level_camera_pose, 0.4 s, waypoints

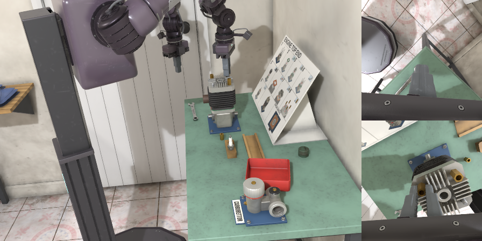R 114 548 1388, 0 100 0, -32 0 -95, 12. L -81 604 1623, 0 100 0, 78 0 63, 0. Base. Camera 755, -5 47 88, 99 11 0
R529637597500600500468500405012 L480651656500600500578500563000 B500500500

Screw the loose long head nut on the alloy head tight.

R529637597500600500408500460000
